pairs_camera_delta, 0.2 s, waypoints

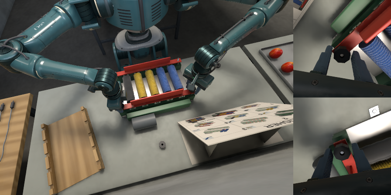R -118 38 640, 6 46 89, -5 -89 46, 39. L 216 -42 657, 6 46 89, -70 -61 37, 39. Base. Camera 1491, -7 -46 -89

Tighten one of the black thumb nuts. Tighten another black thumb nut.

R: rotation rx=-2.0 ry=-14.0 rz=-27.0 | L: position x=+0 y=+0 z=+0 rotation rx=-2.2 ry=-13.6 rz=-27.2
